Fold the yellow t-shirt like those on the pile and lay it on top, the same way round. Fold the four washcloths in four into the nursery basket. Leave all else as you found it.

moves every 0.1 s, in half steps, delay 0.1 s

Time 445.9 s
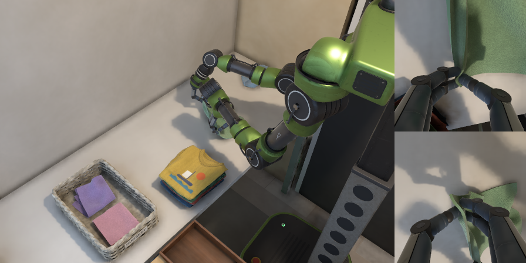C546 R511793583513599501598487515000t500496641i512507644m488507644e597728544 L527795536488599497597512519000t500506641i512492644m488493644e562744461

R461534490 L460532491502502490500
R471528492 L471528492501500491500
R481526496 L482524495501500491500
R487522498499502504500 L486520495503500492500
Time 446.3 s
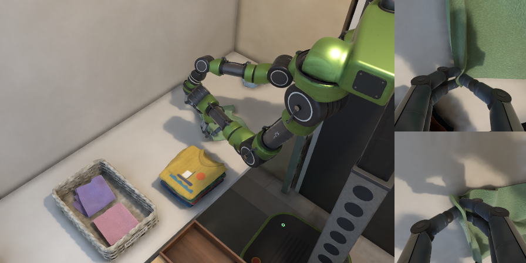C546 R504799582514599502598486515000t500496641i512507644m488507644e589721546 L521800535494600499598507518000t500506641i512492644m488493644e558742462

R491518499 L490518498503500492500
R494514498501500506500 L492516497502500494500
R496510499499500504500t500519488i500483491m500484492 L495512497t500480489i500517492m500517492
R497504498499500504500t500515492i500487494m500488495 Lt500483491i500514493m500514493
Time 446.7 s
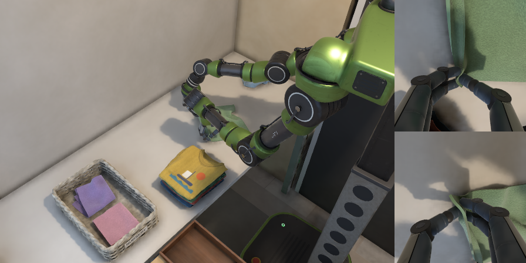C546 R502802581512599501598488515000t500496641i512507644m488507644e586718547 L519803534497600500598503519000t500506641i512492644m488493644e556742463

R498502499t500513494i500488495m500490496 L498504496501500498500t500485492i500513494m500513494
Rt500508496i500492497m500493497 L497502498t500490495i500509496m500509496
R498498499500500503500t500497501i500501500m500501500 Lt500501501i500499500m500499500
R496496499t500490503i500507502m500507502 L494500498t500509504i500494502m500493502
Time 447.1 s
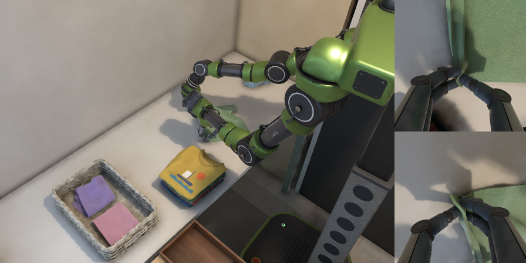C546 R501803581511599501598489515000t500495642i512507645m488507644e586717547 L518803534498600500598502519000t500506642i512492645m488493645e555741463

Rt500488504i500509502m500508502 L494500498t500512504i500492502m500491502
R495496497499500502500t500486503i500510502m500510502 L494498498t500513503i500491502m500491502
R495496497499500502500t500492501i500506501m500506501 L494496498t500507501i500494501m500495501
R495494497499500504500t500495500i500504500m500505500 L494496498t500507500i500496500m500496500
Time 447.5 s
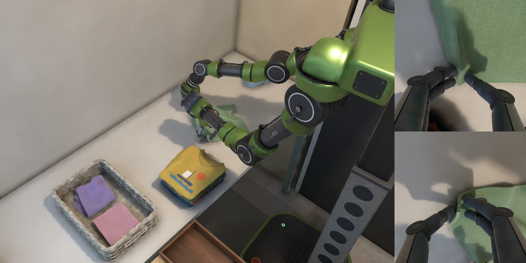C546 R500802581510600501598490515014t500484645i512515646m488515646e586717547 L517804534499600500598501519015t500517646i512485647m488484647e554741463

R495494497t500497500i500503500m500504500 L492496497499500502500t500506500i500497500m500497500
R497494498499500504500i500504500 L494496498t500504500i500496500m500496500
R497492498499500504500t500497500i500504500m500504500 L494494498i500496500m500496500
R498492499499500504500t500497500i500504500 Lt500501500i500496500m500496500
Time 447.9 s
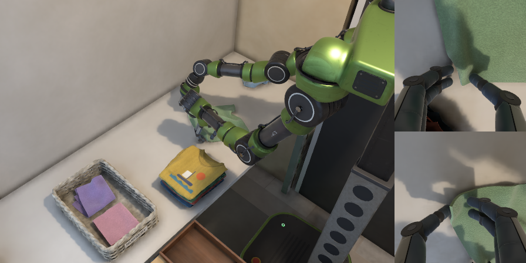C546 R499802581508600501599492515025t500478646i512520647m488521647e586717547 L516803534498600500598502519027t500524646i512480647m488480647e554741464

R500490497499500504500t500497500i500503500m500503500 L497494498500500503500t500502500i500496500m500496500
R501486498499500504500 L500488497499500504500
R506480499498498506500t500498500i500502500m500503500 L503480500500498507500t500502500i500498500m500498500
R508472499500496507500t500498500m500502500 L506470499499498509500
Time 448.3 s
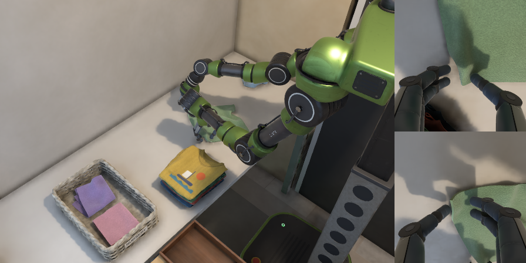C546 R498800581506600501599494515032t500475646i512524647m488524647e587719547 L515802534497600500598503519033t500526646i512476647m488476647e554741463

R512464501499496509500t500498500i500502500m500502500 L509464501498496510500t500501500i500498500m500498500
R514462500500496507500 L510460500496496512500
R516460502498496506500 L512460501498494510500
R523464502499494504500 L518464503498494510500
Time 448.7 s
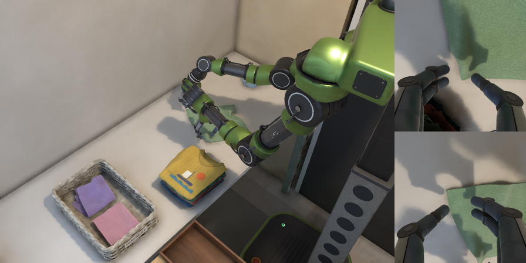C546 R500796581502600500599498517036t500473646i512526647m488526647e592724545 L516797534492600498598508520036t500527646i512474647m488474647e556742463

R532468503499494502500 L524468504499494509500
R543470505500494500500 L533470506498494506500
R550472508 L538472505498496506500
R547478509500496500500 L538478505499496504500
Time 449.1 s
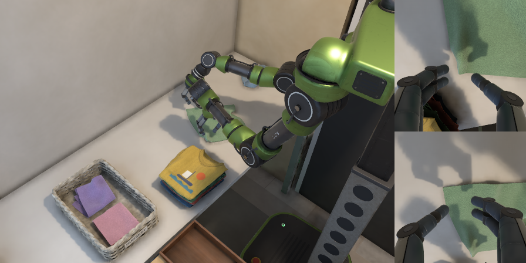C546 R503790581500600500598500519036t500473646i512526647m488526647e597729544 L519792534488599497596513523037t500527646i512473647m488473647e558743462

R541484507 L532484503
R528490502 L520490502
R516494502
hold
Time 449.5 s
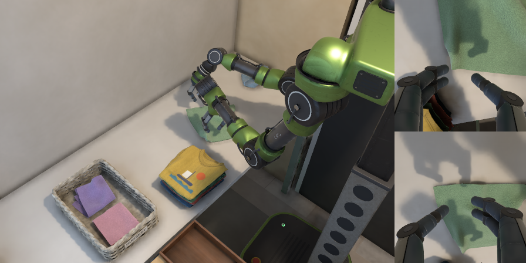C546 R510787583500600500598500521036t500473646i512526647m488526647e602733543 L524789535486599496596515525037t500527646i512473647m488473647e561744461

L503500500
hold
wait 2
R506504499 L507504500501498498500
R513510499 L512510504
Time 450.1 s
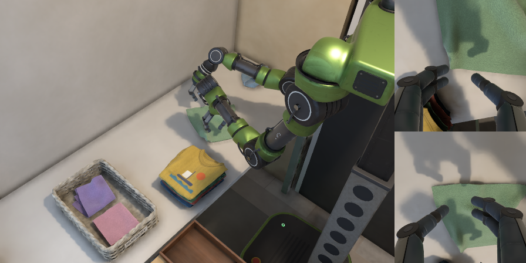C546 R511787583500600500598500521036t500473646i512526647m488526647e603733543 L524789535486599496596515525037t500527646i512473647m488473647e561744461

R524520497501504498500 L521518508502496494500
R533530499501506498500 L531526512502494490500
R541538497500508497500 L537534514504494488500
R546544498500508497500t500499500i500501500m500501500 L542538517505492486500t500501500
